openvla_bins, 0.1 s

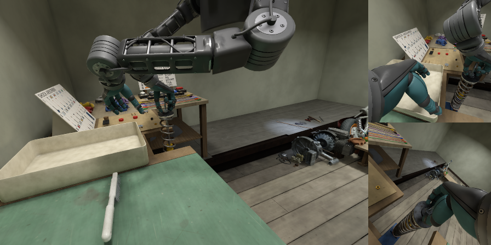R -86 -63 804, 7 94 34, 78 -26 57, 31, tips 15 24 124, 24 70 126, 7 70 125, -10 40 66. L -182 -47 598, 36 66 66, 79 16 -59, 91, tips 15 6 124, 21 -99 125, 4 -100 125, -13 -99 121. Base. Camera 1182, -7 -94 -35

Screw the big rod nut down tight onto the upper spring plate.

128 128 128 127 125 128 56 128 128 128 128 128 128 128 128 128 128 128 128 128 128 128 128 128 128 241 128 128 128 128 128 128 128 128 128 128 128 128 128 128 128
